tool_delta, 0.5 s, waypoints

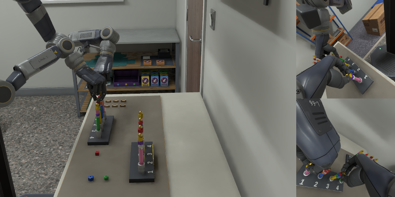R -220 523 1244, 0 100 0, 97 0 -26, 4, tips 15 37 124, 24 57 125, 6 55 125, -10 41 57, -21 41 52. L -221 522 1354, 1 100 0, 26 0 96, 4, tips 16 -37 124, 24 -54 125, 6 -57 125, -10 -41 57, -21 -41 53. Base. Camera 1462, -1 39 92, 100 3 0

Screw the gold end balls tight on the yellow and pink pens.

R501501500499500551496t500511496i499493498m500494497r499503498l500502499 L500501501500500551496t499486495i498506498m499506498r499497498l500499498 B500500500
